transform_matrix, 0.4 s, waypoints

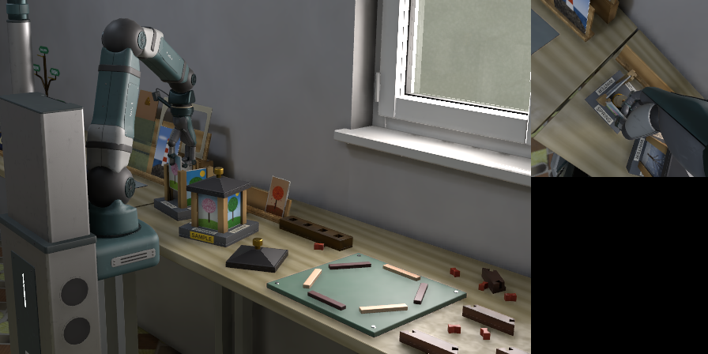R 380 256 153, -61 -1 -79, 79 0 -61, 0, tips 19 59 115, 23 68 97, 5 70 104. Base. Camera -761 -1630 710, 60 76 -26, 79 -62 1
matrix: -0.010 0.792 -0.611 0.380 1.000 0.003 -0.012 0.256 -0.008 -0.611 -0.792 0.153; gripper: 0.000; thumb: 0.019 0.059 0.115; index: 0.023 0.068 0.097; middle: 0.005 0.070 0.104
base: 0.000 0.000 0.000

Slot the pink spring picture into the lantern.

matrix: -0.009 0.794 -0.608 0.380 1.000 0.003 -0.010 0.256 -0.006 -0.608 -0.794 0.119; thumb: 0.020 0.064 0.112; index: 0.023 0.067 0.098
